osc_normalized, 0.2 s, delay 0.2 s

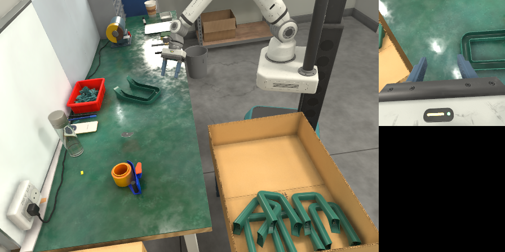R 569 398 438, 11 66 -74, 99 -16 0, 62. Camera 91 1468 1143, 27 -69 -67, -96 -27 -11

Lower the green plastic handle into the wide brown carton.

[0.139, -0.023, -0.037, 0.000, -0.002, -0.011, -0.13]
